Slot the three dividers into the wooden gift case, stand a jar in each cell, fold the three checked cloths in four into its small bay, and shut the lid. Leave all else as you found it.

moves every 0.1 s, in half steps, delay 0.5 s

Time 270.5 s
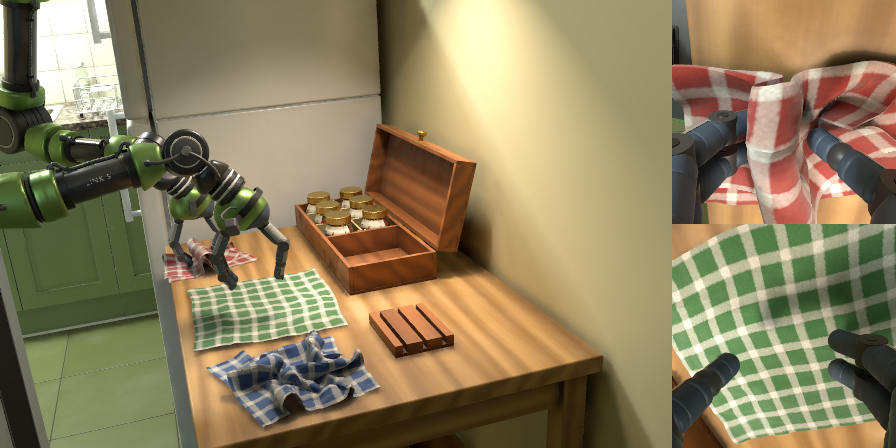C519 R457608513508600500400508498063t500459645i512539647m488539647e355558482 L419623579500600500596500528029t500525645i512479646m488479646e325554611

L486502497t500505502i500494502m500494502
L490498499t500521503i500477503m500477503
L494496500t500536501i500460501m500460501
L497494500t500536499i500459499m500459499
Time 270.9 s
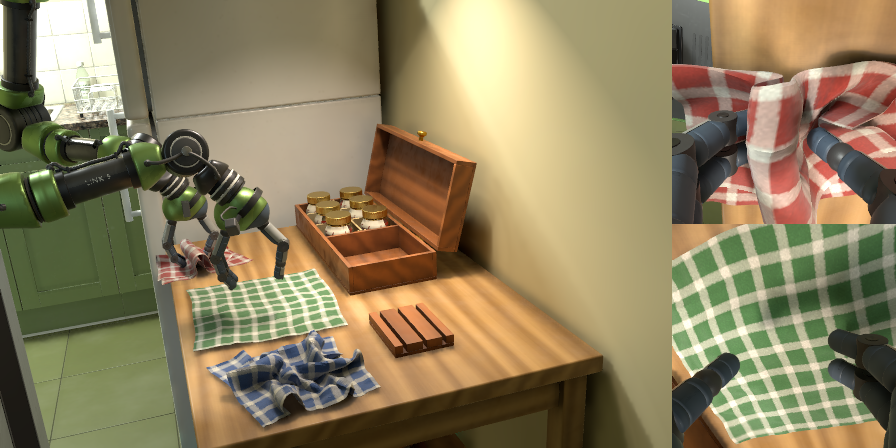C519 R457608513508600500400508498063t500459645i512539647m488539647e355558481 L415623578500600500596500528029t500525645i512479646m488479646e324553613

L497490500t500531496i500465495m500465495
L499484499t500514498i500485497m500485497
L496480499501500496500t500505499i500496499m500496499
L493478499503500491500t500499500i500502500m500502500
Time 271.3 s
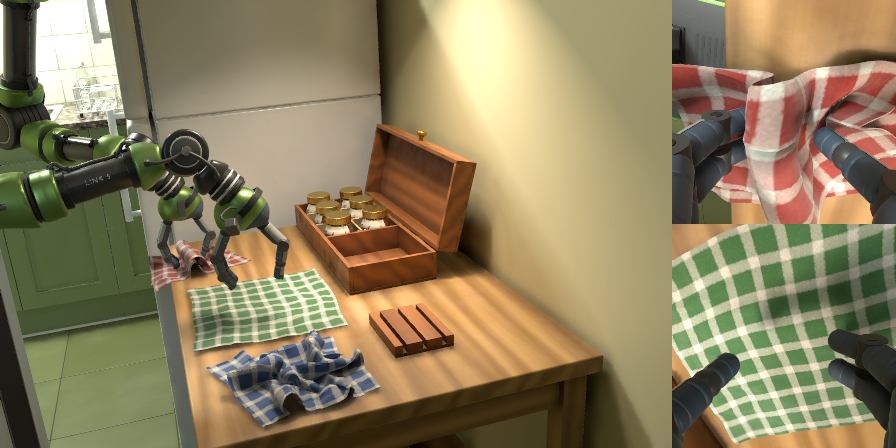C519 R457608513508600500400508498063t500459645i512539647m488539647e355558481 L413623577500600500596500528051t500536648i512468649m488468649e323553615

L489476497504500487500
L484472496505500483500t500499500i500502500m500502500
L486474495505500480500t500491500i500509500m500509500
L486478495505500480500t500488500i500513500m500513500
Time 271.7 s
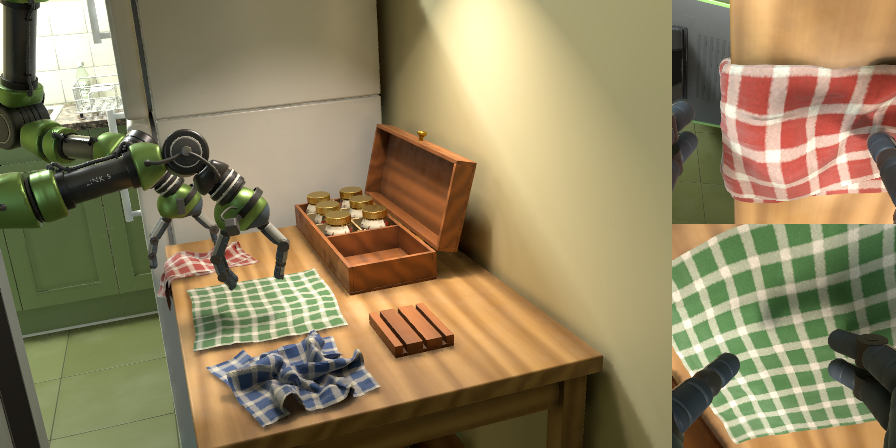C519 R457608513508600500400508498063t500459645i512539647m488539647e355558481 L413621577499600500596501528123t500570645i512430646m488430646e323553615

L489480494507500476500t500488500i500513500m500513500
L486478492508500472500t500488500i500513500m500513500
L484476490511500466500t500488500i500513500m500513500
L481476487511500463500t500488500i500513500m500513500
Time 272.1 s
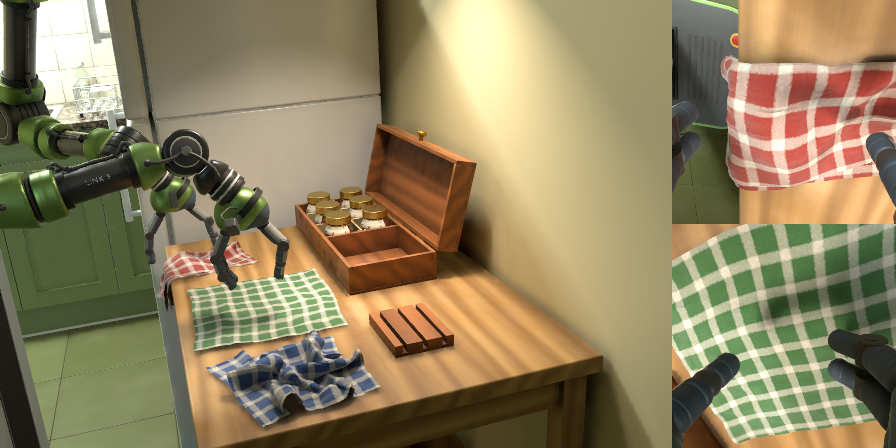C519 R457608513508600500400508498063t500459645i512539647m488539647e355558482 L412617577507600502596493528118t500568645i512433646m488433646e321551619

L476482488508500469500t500488500i500512500m500512500
L467488485505500477500t500490500i500505500m500505500
L459496482504500484500t500495500i500505500m500505500
L452500481504500490500t500499500i500501500m500501500
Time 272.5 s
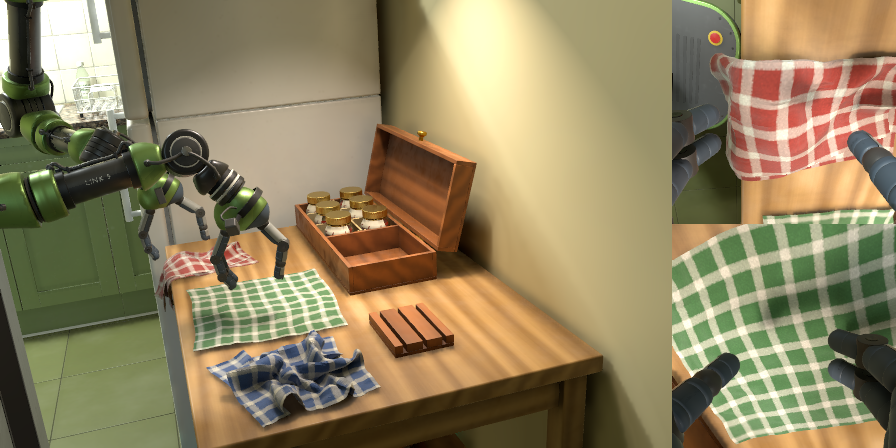C519 R457608513508600500400508498063t500459645i512539647m488539647e355558482 L410613576523597507593476527083t500551646i512451646m488451646e324548631

L453504482t500492499i500508500m500508500
L462504485501500496500t500499500i500501500m500501500
L473502490t500490498i500508499m500508499
L486500495501500499500t500502500i500499500m500499500
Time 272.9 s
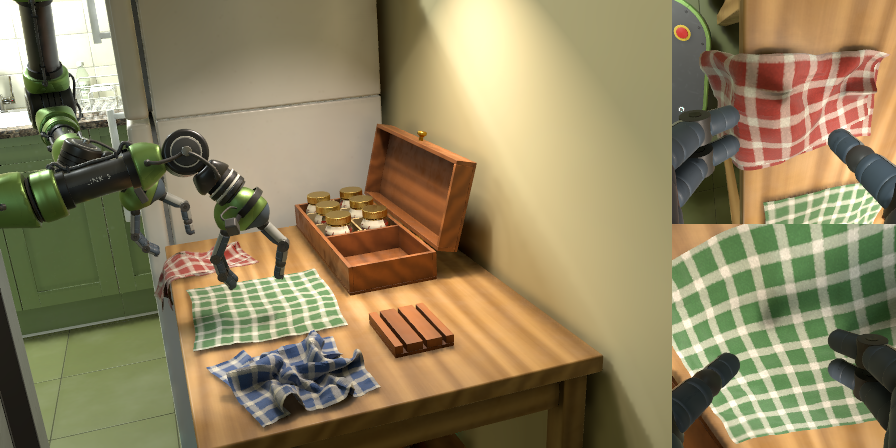C519 R457608513508600500400508498063t500459645i512539647m488539647e355558481 L406610574537592511589462526062t500539646i512461646m488461646e332547638

hold
hold
hold
L499500499
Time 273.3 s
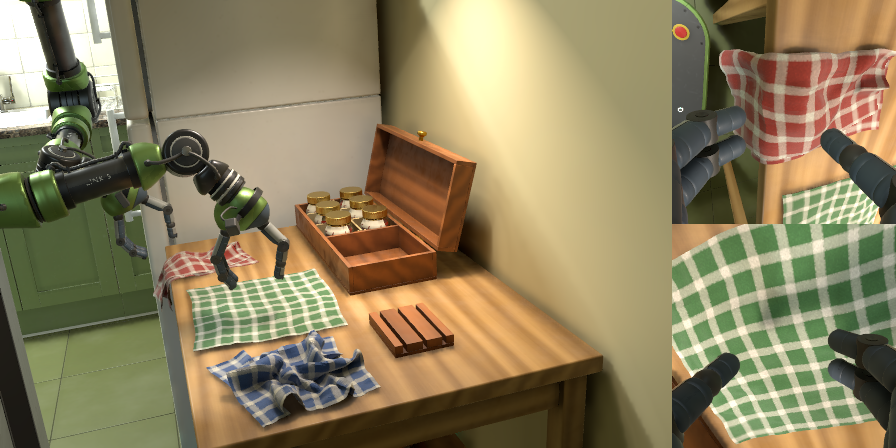C519 R457608513508600500400508498063t500459645i512539647m488539647e355558481 L399611572541591512587458526053t500535645i512465646m488465646e344548642

hold
Rt500501500i500499500m500499500
R497500511501498499500
R496500533500496497500t500510499i500492499m500492499
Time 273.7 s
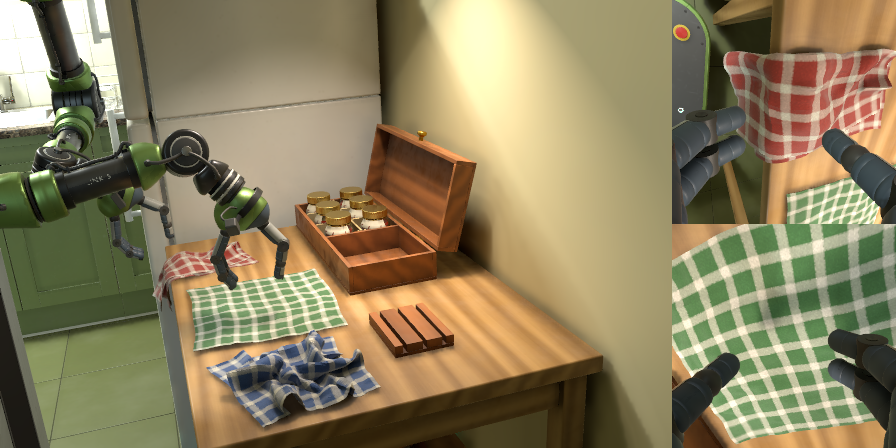C519 R457608513508600500400508498063t500459645i512539647m488539647e355558481 L398611571541590512587457526055t500537645i512465646m488465646e346548642

R494502561501492496500t500504500i500496500m500496500
R494502589500486494500t500505500i500494500m500495500
R491502609501484493500t500505500i500495500m500495500
R490502619501482493500i500494500m500494500
R490502622503482494500t500511500i500489500m500489500
R489502620503482494500t500508498i500494499m500494499
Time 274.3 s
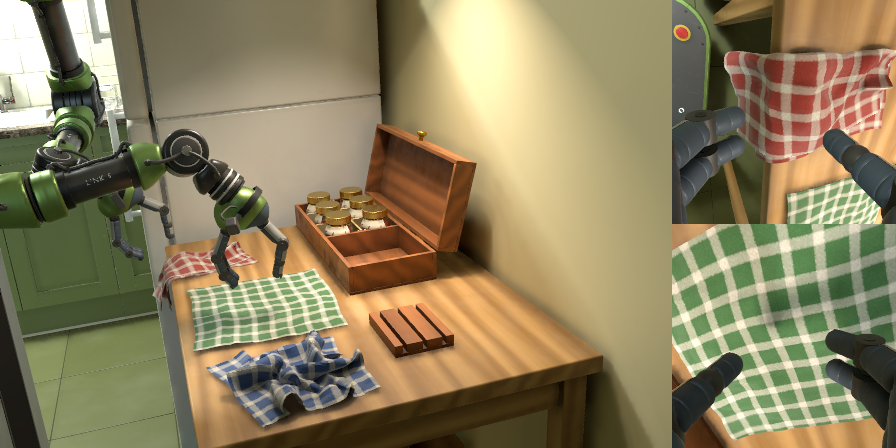C519 R457608516509600500400509497054t500464645i512535646m488535646e355558481 L398611571541590512587457525055t500537645i512465646m488465646e346548642

R490502619503482494500t500502500i500497500m500498500
R489504618503484494500t500504500i500495500m500496500
R484506611501486496500t500502501i500496500
R479508602t500503500i500496500
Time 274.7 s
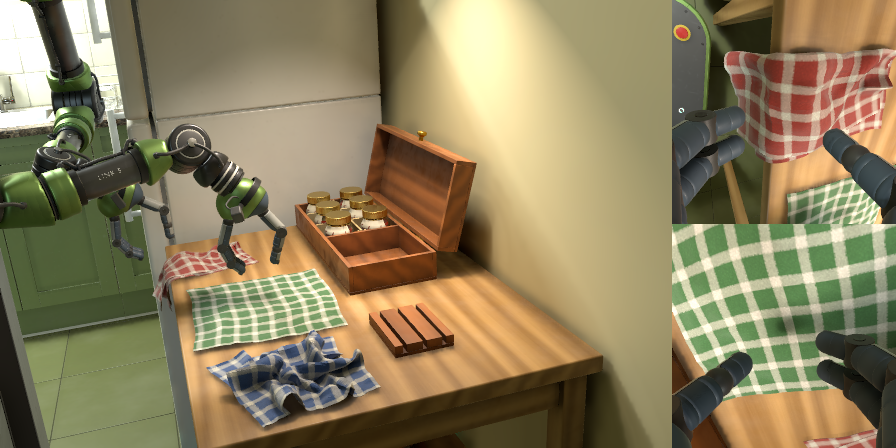C519 R456608533513599501402513488043t500469645i512529647m488530646e360559480 L398611571541590512587457525055t500537645i512465646m488465646e346548642

R473510594
R470512588501498499500t500513496i500490497m500491497
R468514584t500502500i500499500m500498500
R468514584t500508497i500493498m500493498
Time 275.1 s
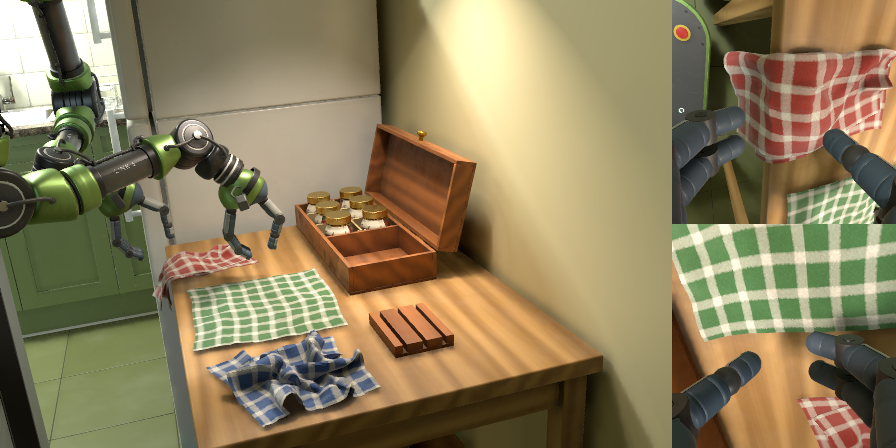C519 R455609553516599503404516479030t500476645i512523646m488524646e368560484 L398611571541590512587457525055t500537645i512465646m488465646e346548642

R473516574t500495503i500504502m500502502
R477520558t500496502
R483526537
R492530520
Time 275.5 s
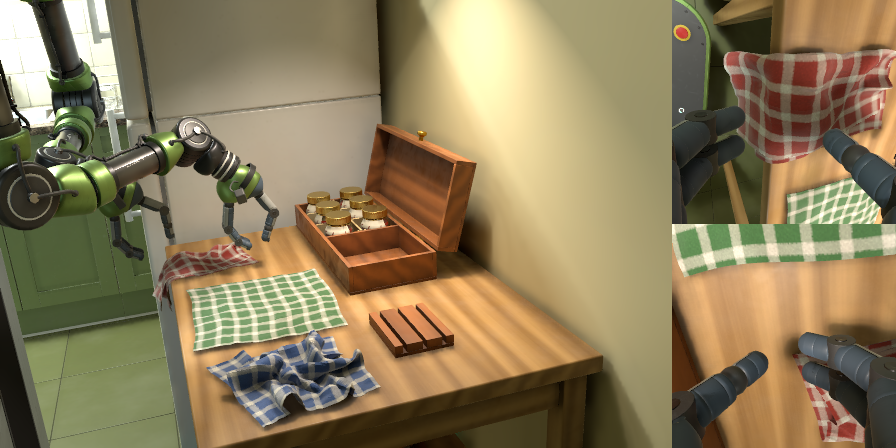C519 R451611569517599504404517476017t500483643i512516645m488518645e374560491 L398611571541590512587457526055t500537645i512465646m488465646e346548642

R496532507m500501500
R497530500
R499524499
R499518499
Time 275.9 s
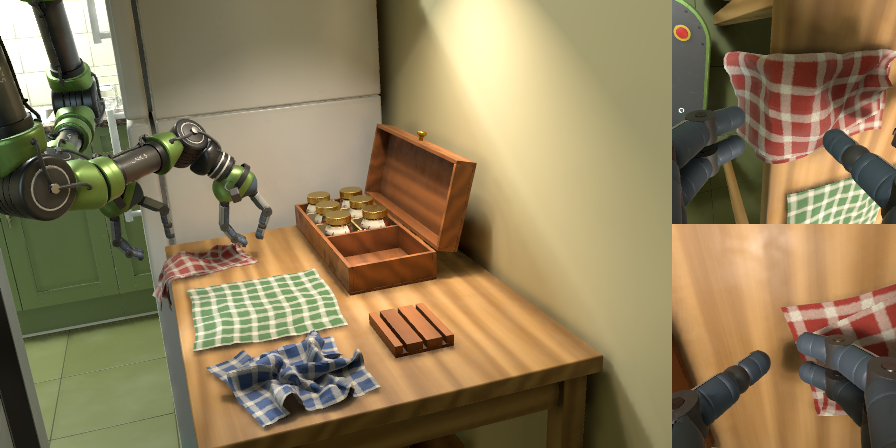C519 R447614581517598504405517476020t500481645i512518647m488518646e378559498 L398611571541590512587457526055t500537645i512465646m488465646e346548642

R499514499
R499510499
R500506497
R503504497
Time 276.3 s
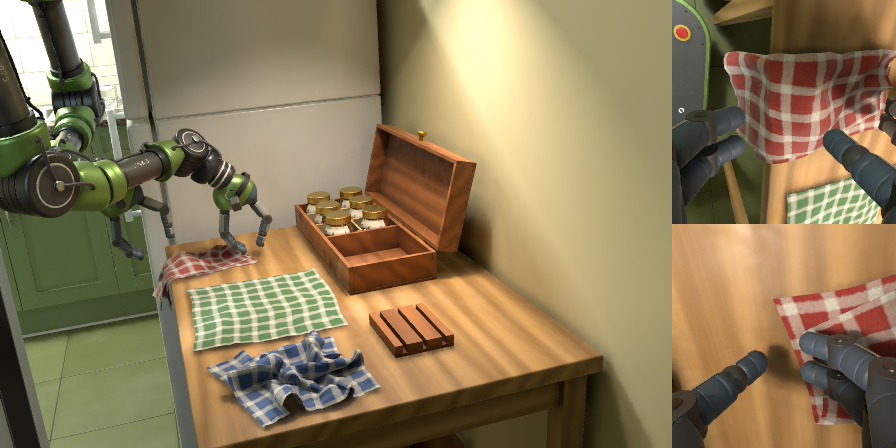C519 R446619582517598504405517476022t500480645i512519647m488519647e379559500 L398611571541590512587457526055t500537645i512465646m488465646e346548642

R507502499
R511500500
R514500500
R517500500
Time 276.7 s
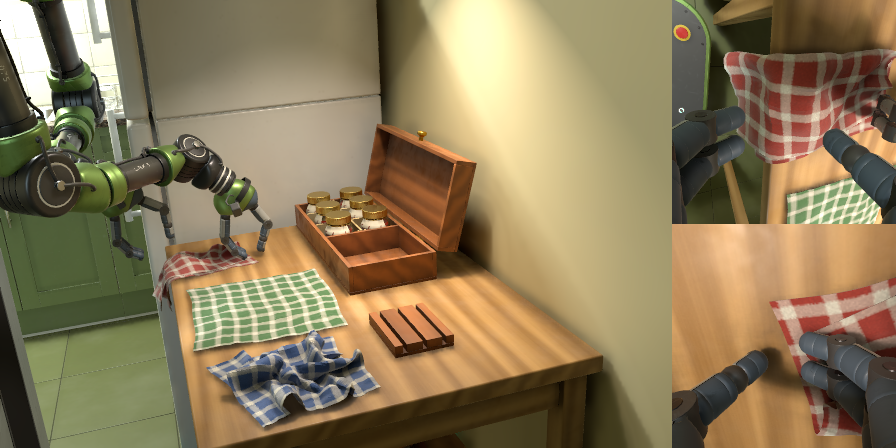C519 R446622582517598504405517476022t500480645i512519647m488519647e379559501 L398611571541590512587457526055t500537645i512465646m488465646e346548642

R517500500
R517500500
R516500501
R516500501
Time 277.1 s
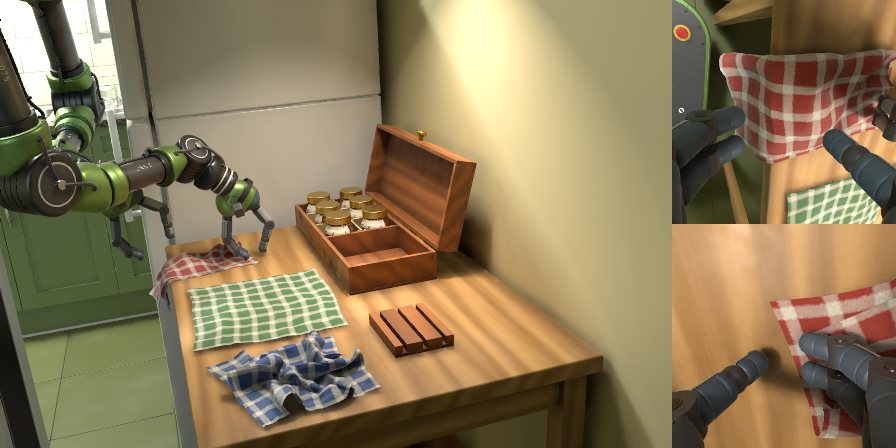C519 R448622583517599504405517476022t500480645i512519647m488519647e379559501 L398611571541590512587457526055t500537645i512465646m488465646e346548642

R516500501
R517500500
R517500500
R517500500
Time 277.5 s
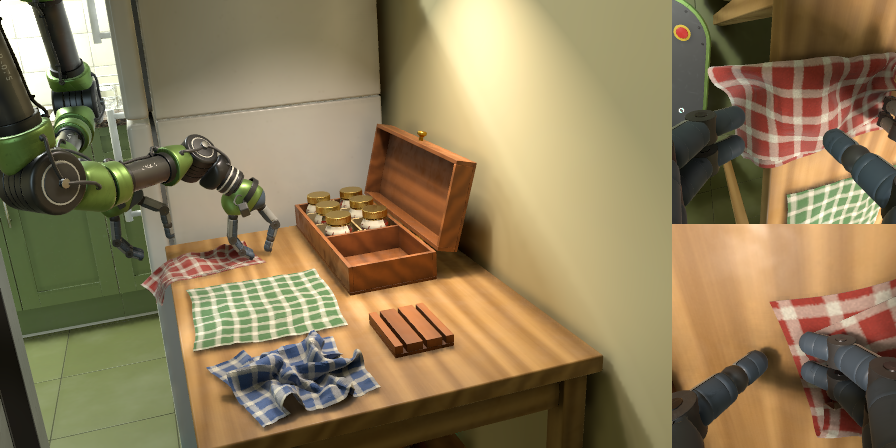C519 R450622583517599504405517476022t500480645i512519647m488519647e380558502 L398611571541590512587457526055t500537645i512465646m488465646e346548642

R516500501
R516500501
R516500501
R516500501
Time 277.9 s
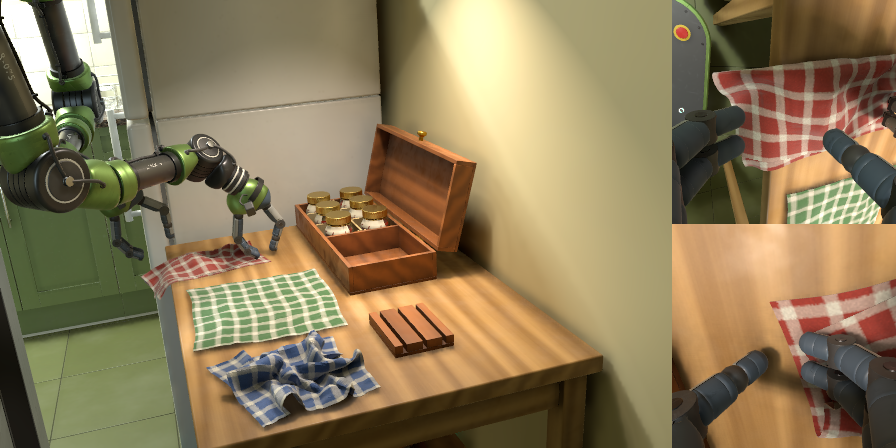C519 R453622583517599504405517476022t500480645i512519647m488519647e382558504 L398611571541590512587457526055t500537645i512465646m488465646e346548642

R514500500
R511500500
R507500499
hold
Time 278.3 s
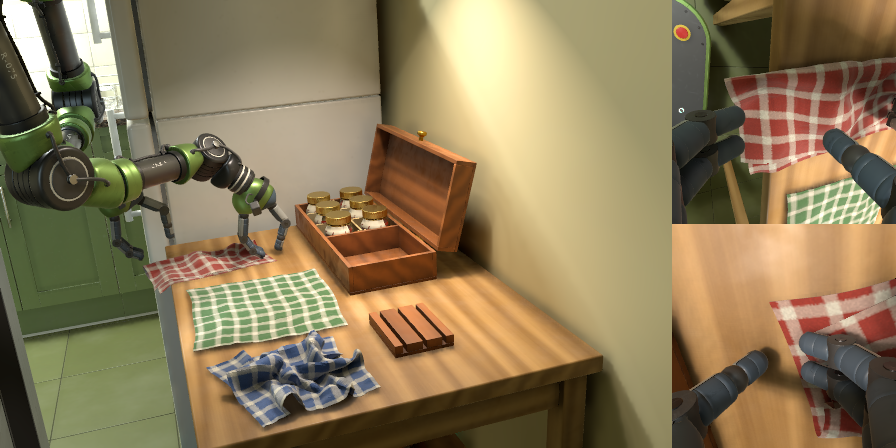C519 R456622584517599504405517476022t500480645i512519647m488519647e383557505 L398611571541590512587457526055t500537645i512465646m488465646e346548642

hold
hold
L499504496
L499512493500500497500
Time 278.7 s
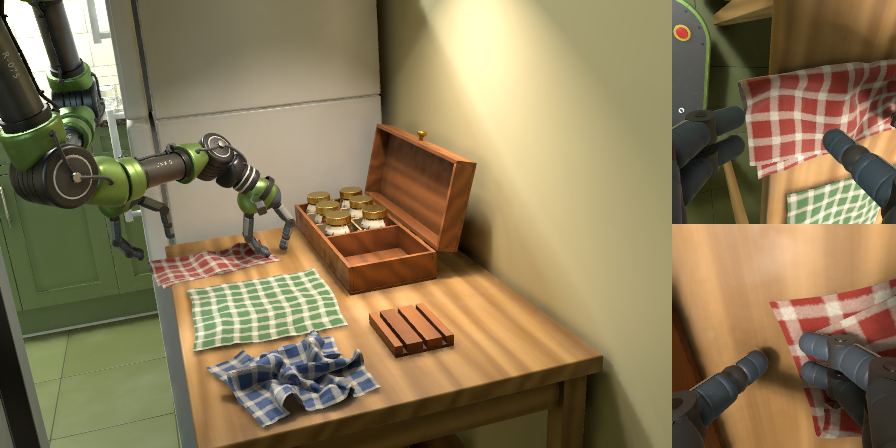C519 R458622584517599504405517476022t500480645i512519647m488519647e384557506 L398611571541590512587457526055t500537645i512465646m488465646e346548642

L498520487501500496500t500496500i500503500m500503500
L500526483501500493500t500500501i500500501m500500501
Ri500501500 L498530482501500493500t500495500i500504500m500504500
L498530482503500491500t500499500i500501500m500501500
L498530482t500500499
L498530482503500494500t500502500i500499500m500499500
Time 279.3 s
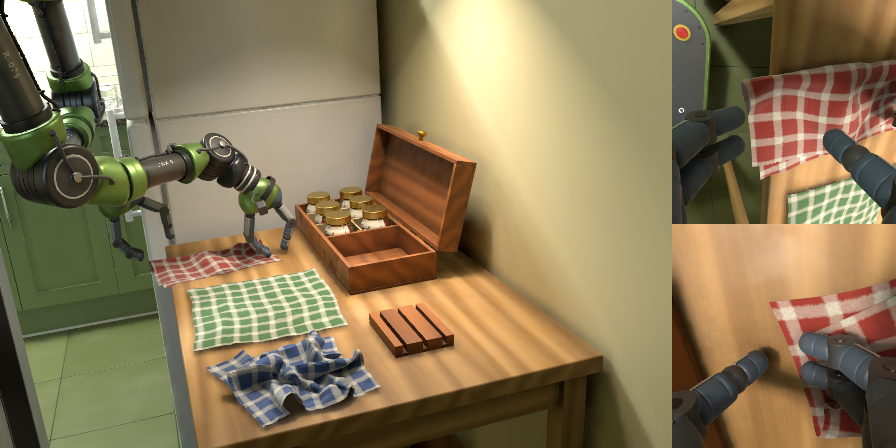C519 R459622584517599504405517476022t500480645i512519647m488519647e385557507 L398612571541590512587457526055t500537645i512465646m488465646e346548642

L498528482503500494500t500501500
L500524486t500499500i500501500m500501500
L500526492t500499500i500501500m500501500
L501528496t500497500i500503500m500503500
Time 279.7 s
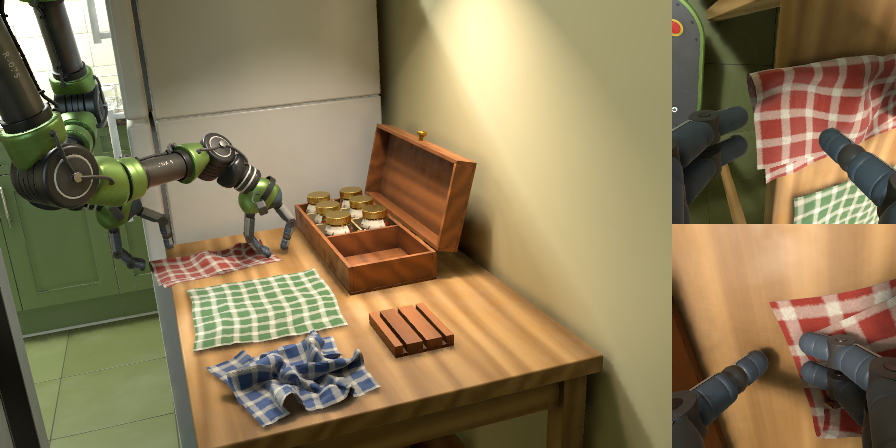C519 R459622584517599504405517476022t500480645i512519646m488519647e385557507 L398616569545589513585453525049t500533645i512467647m488467647e349550638

L507524501t500494499i500505499m500505499
L516516504t500497500i500503500m500503500
L524508507t500496499i500504499m500504499
L528502508t500487497i500510498m500510498
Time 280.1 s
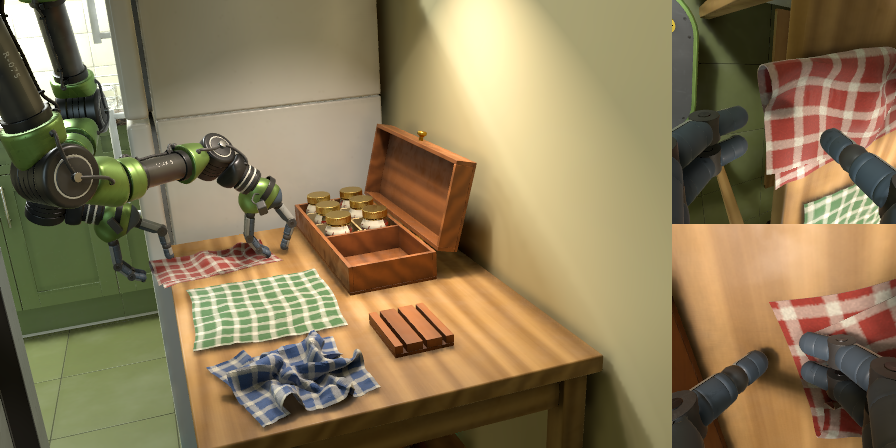C519 R459622584517599504405517476022t500480645i512519646m488519647e384557507 L399621566548587514583450525051t500535645i512467647m488467647e351552634

L528500508t500496501i500504501m500504501
L527498507t500498501i500503501m500503501
Ri500500501 L518494504i500499501m500499501
L511492503t500493498i500506498m500506498
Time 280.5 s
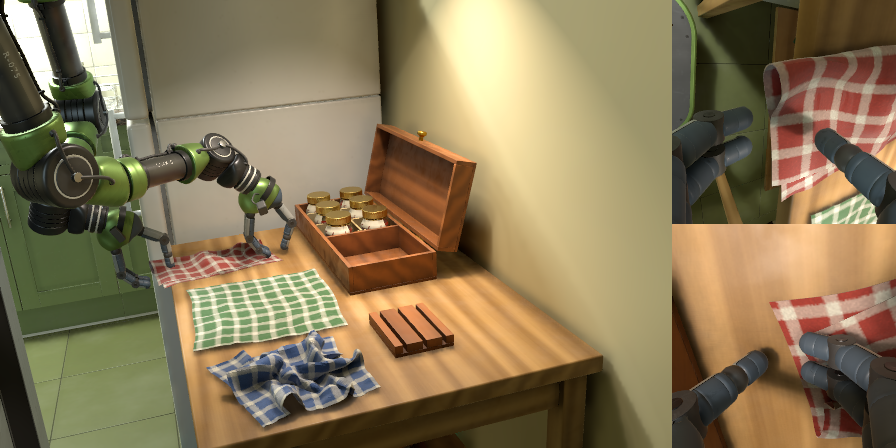C519 R459622584517599504405517476022t500480645i512519646m488519647e384557507 L400625566548587514583450524043t500530645i512470646m488470646e350553633

L503488500t500498500i500503500m500503500
L500488500t500497501i500504501m500504501
L497486497t500498501i500503501m500502501
Ri500501500 L497486497t500497501i500504500m500504500
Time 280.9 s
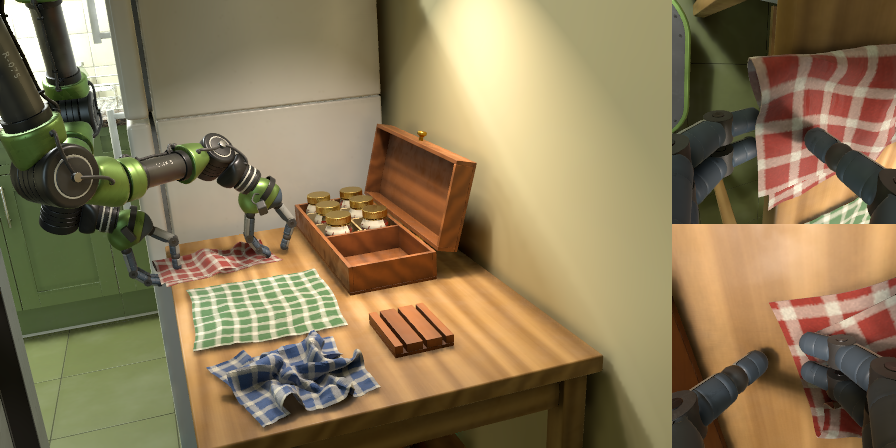C519 R459622584517599504405517476022t500480645i512519646m488519647e384557507 L405626567548587514583450525032t500524645i512476646m488476646e346553632

L499486499t500496500i500506500m500505500
L500488500t500496500i500505500m500505500
L499490499t500495500i500505500m500505500
L497494497t500495500i500505500m500505500
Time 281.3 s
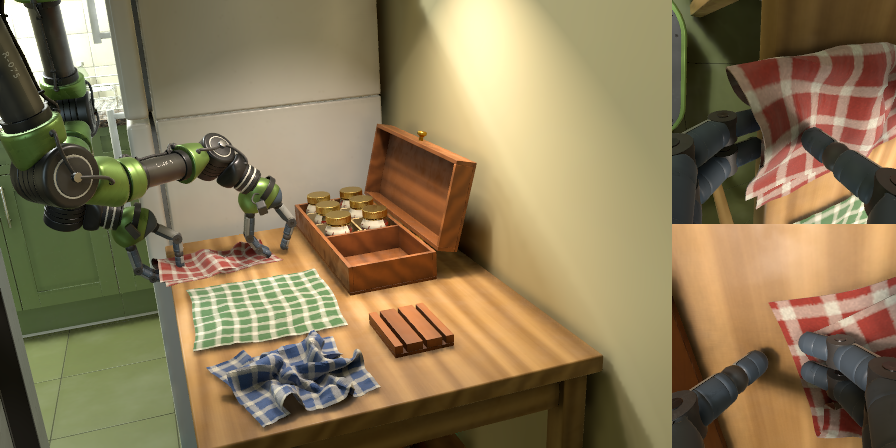C519 R459622584517599504405517476022t500480645i512519647m488519647e384557507 L406624568548587514583450524025t500521645i512479646m488479646e345552633

Lt500497500i500502500m500502500
Lt500488495i500510496m500510496
Lt500478489i500518492m500518492
Lt500474484i500522489m500522489
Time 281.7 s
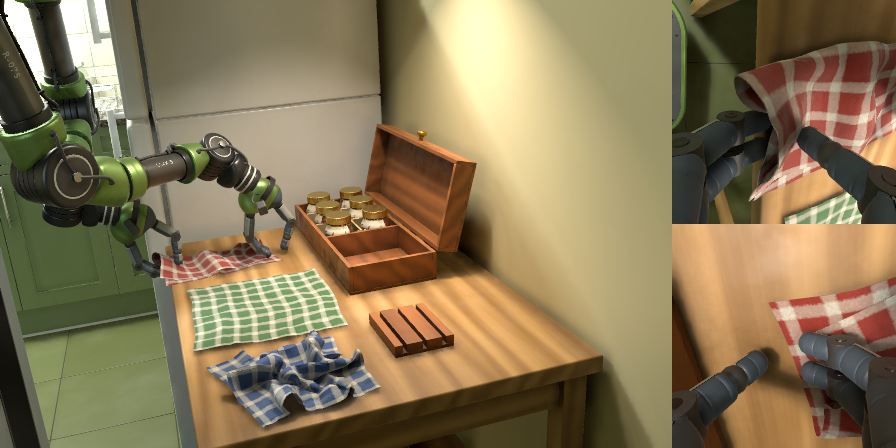C519 R459622584517599504405517476022t500480645i512519646m488519647e384557507 L406622568548587514583450524016t500517645i512484647m488484647e345552633

Ri500501501 Lt500479487i500519491m500518491
hold
hold
hold
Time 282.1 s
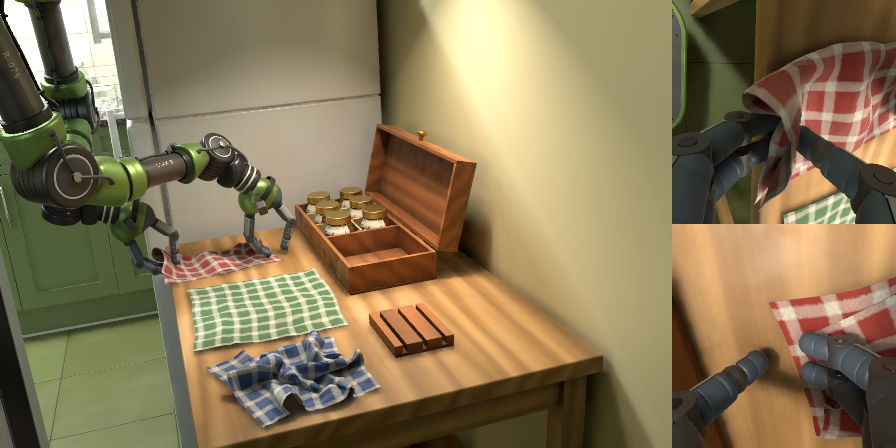C519 R459622584517599504405517476022t500480645i512519646m488519647e384557507 L406621568548587514583450524005t500511645i512489646m488489646e345552634

hold
R499498499
R500492497
R499484496
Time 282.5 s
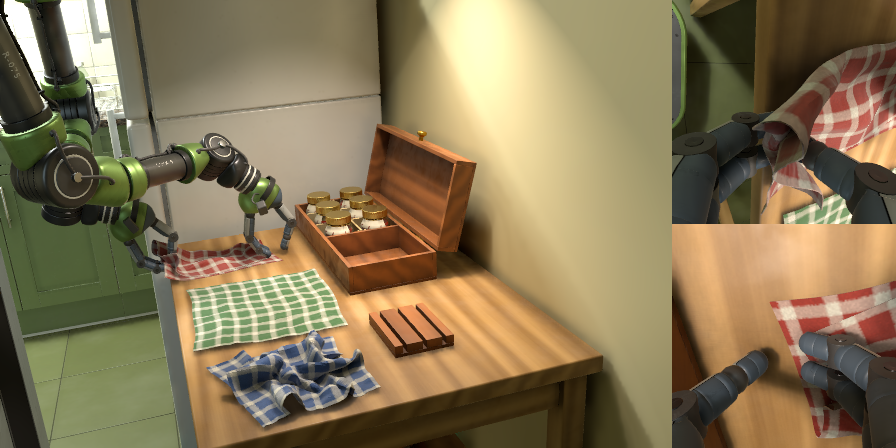C519 R459622584517599504405517476022t500480645i512519647m488519647e384557507 L406621568548587514583450524000t500506642i512494644m488494644e345552634

R500474494t500499500i500502500m500501500
R500468492i500501499
R503464486t500497500i500502499m500503500
R504464470503504503500
R508462452506508503500t500496500i500503500m500504500
R513460426509512506500i500503500
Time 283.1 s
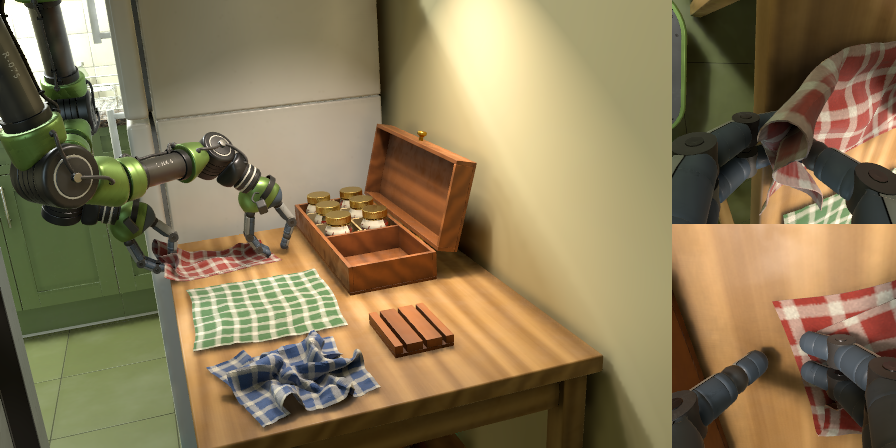C519 R459621584517599504405517476023t500480645i512520647m488519647e384557506 L406621568548587514583450524000t500506642i512494644m488494644e345552634

R517458408510514507500t500496500i500504500m500504500
R520458394511514508500t500497500i500504500m500504500
R521458389511516508500t500496500i500504500m500504500 L499498499
R521458389511516508500t500496500i500504500m500504500 L499494499
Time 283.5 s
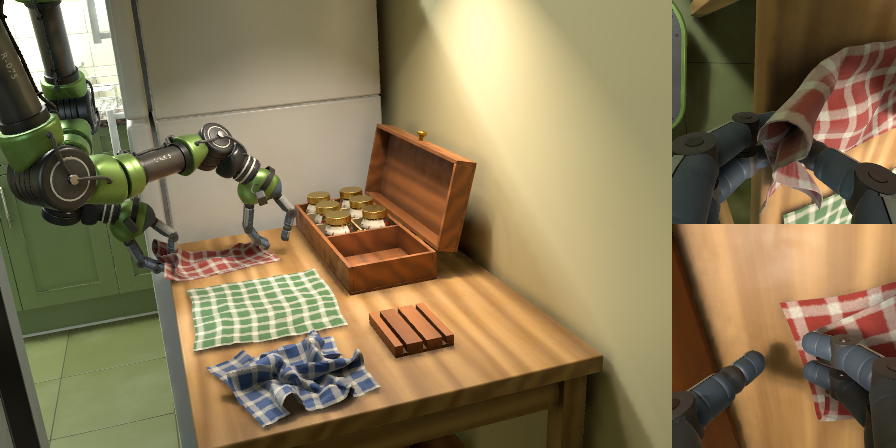C519 R459616582516599504404517476027t500477646i512521646m488521647e384558505 L406621568548587514583450524000t500506642i512494644m488494644e345552634

R521458389510516507500i500504500m500503500 L503488500
R521458389511516506500t500497500i500504500m500504500 L504476501499500501500
R520460388513518507500t500497500i500504500m500504500 L509466503499500504500
R520462388514520505500t500496500 L513454504
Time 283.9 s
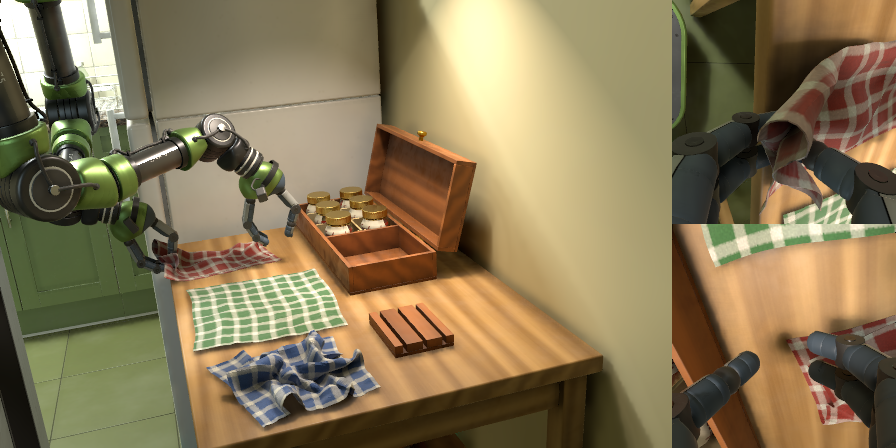C519 R462610569513599509402515484035t500473646i512525647m488525647e380559497 L406621568548587514583450524000t500506642i512494644m488494644e345552634

R520462388514522505500t500496500i500503500m500503500 L518446504499500507500
R520462388516524504500i500503500m500503500 L524440507499500507500
R518462387517524503500t500497500i500504500m500504500 L528434508499500507500
R518464387517526503500t500497500i500504500m500504500 L535430509499500507500
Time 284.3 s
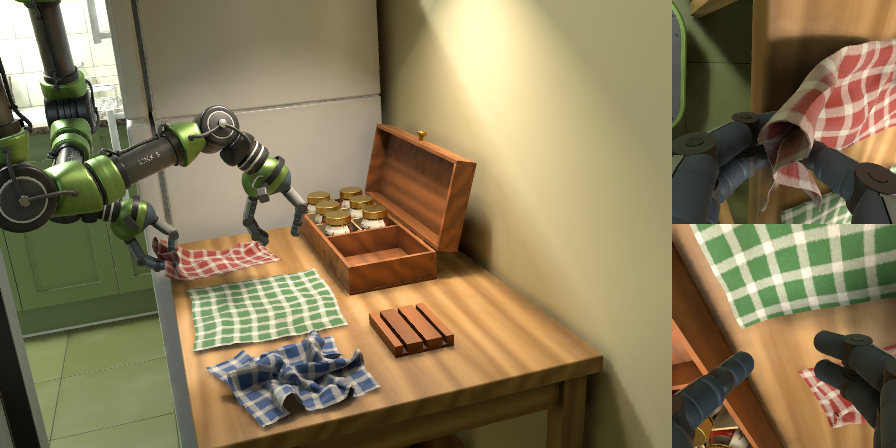C519 R466603551510598515401511493043t500469646i512530647m488529647e374560490 L406620568548587514583450524000t500506642i512494644m488494644e344552634

R517464388517526503500t500496500i500504500m500504500 L540426511499500507500
R518466387517526503500t500496500i500503500m500503500 L545424511497500509500
R517466388517524503500i500503500m500503500 L545422511496500507500
R517466391517524503500t500498500 L548422511496500507500
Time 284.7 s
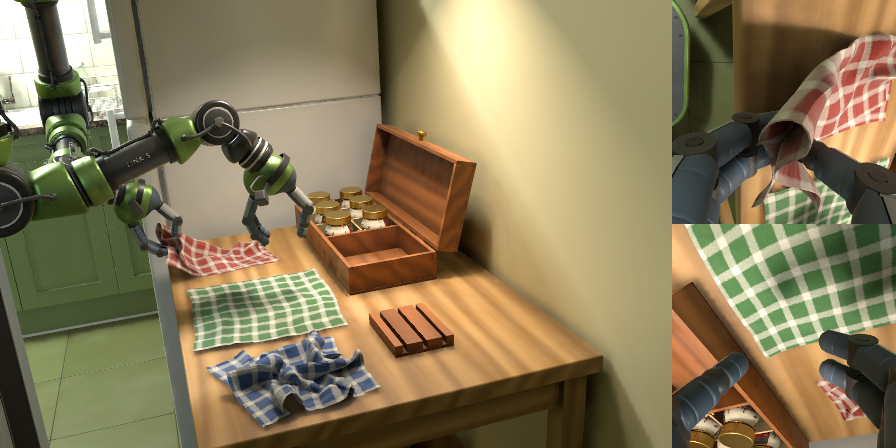C519 R469597533509597522400508506051t500465646i512533647m488533647e369560487 L409612569544589513585454525000t500506642i512494644m488494644e339551635

R516468398516522501500 L547422512497500509500
R513474418513520501500 L550424509497500509500
R509480439508514500500 L552428506497500509500
R505488466 L558432504499500507500
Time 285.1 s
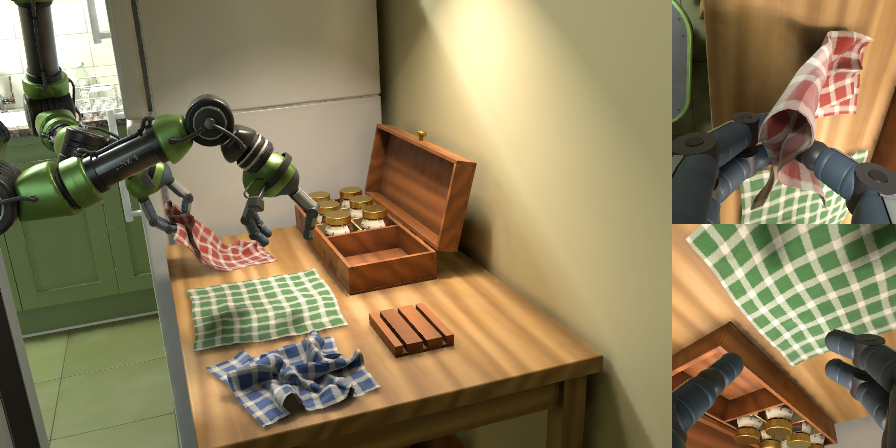C519 R472591515511595531402504521059t500461646i512537647m488537647e366560487 L415600570540591512587458526000t500506642i512494644m488494644e332550632

L564438501499500507500
L566440498499500507500
L569442495499500507500
L571444494497500506500
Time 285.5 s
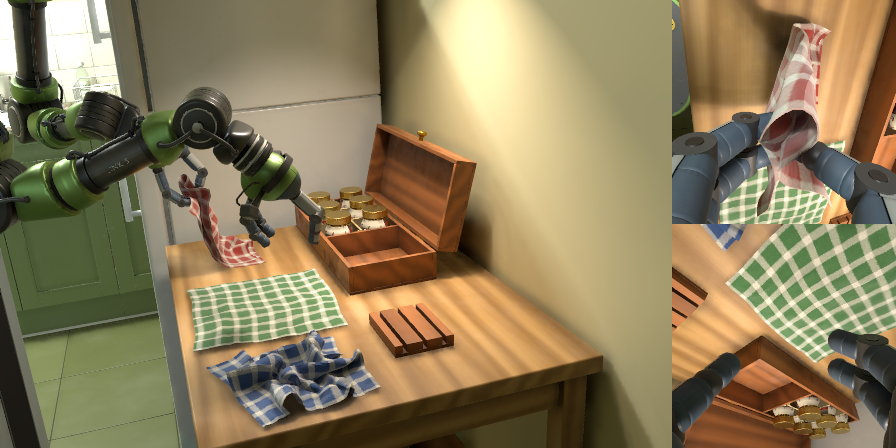C519 R475586498514591538406501534062t500460646i512539647m488539647e368560488 L423588572535593510589464526000t500506642i512494644m488494644e329552623

L571444494497500506500
L571446494499500507500
L571448491499500507500
L568454485
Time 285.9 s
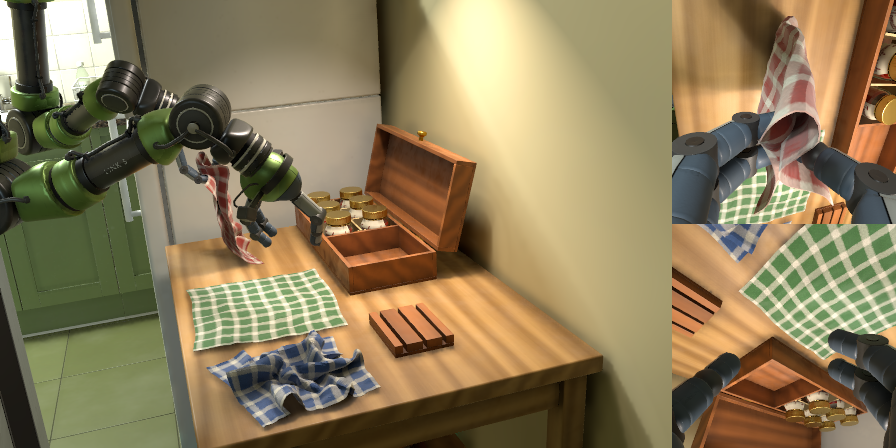C519 R476584493516591539407500537062t500460646i512539647m488539647e369560488 L433577572530595509591468527000t500506642i512494644m488494644e335557611

L563462478499500504500
L562470471499500504500
L560478464
L559482460499500501500
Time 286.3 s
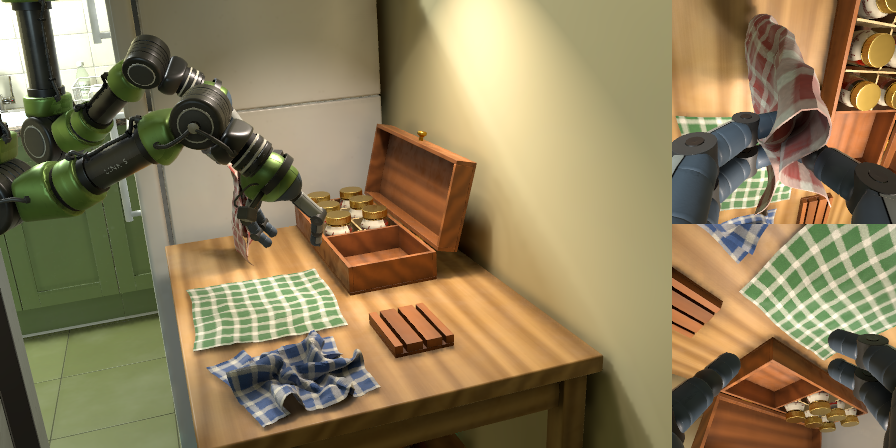C519 R476584493516591539407500537062t500460646i512539647m488539647e369560488 L445569571527596508592472527000t500506642i512494644m488494644e348559600

L559484457499500501500
L559484457499500501500
L557486458499500501500
L552486461499500501500
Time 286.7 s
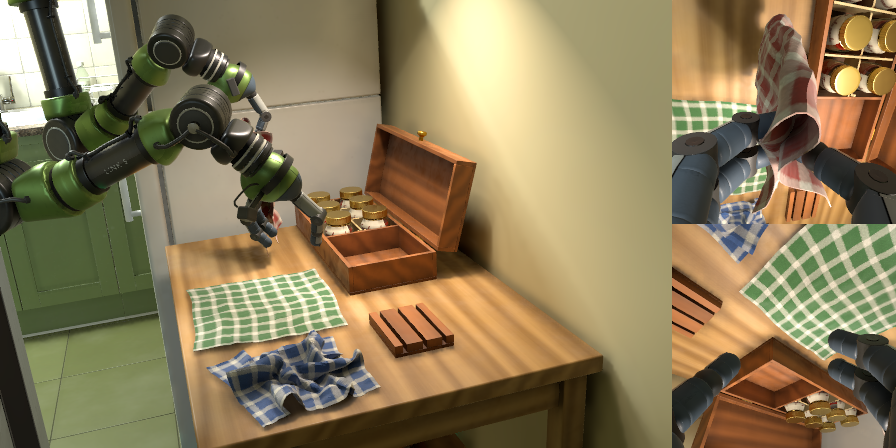C519 R476584493516591539407500537062t500460646i512539647m488539647e369560488 L456562568523597507593476527000t500506642i512494644m488494644e363559592

L546488467499500501500
L535490476
L524494484
L511496491
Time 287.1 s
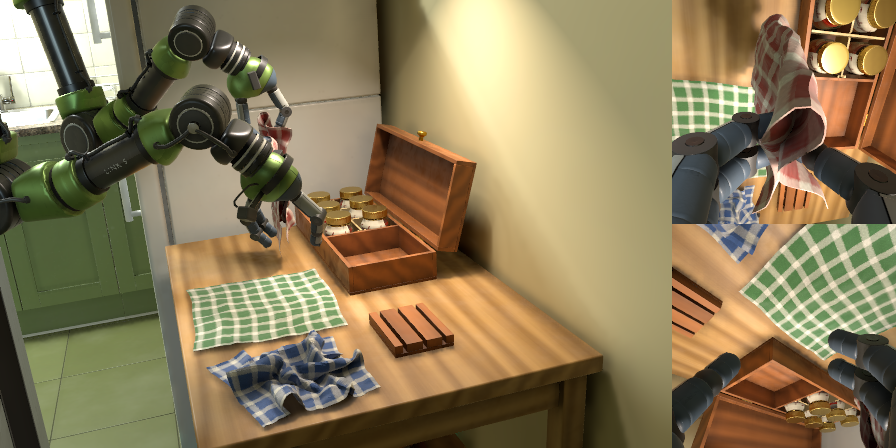C519 R476584493516591539407500537062t500460646i512539647m488539647e369560488 L466559561522597507593477527000t500506642i512494644m488494644e374557586

hold
hold
hold
hold
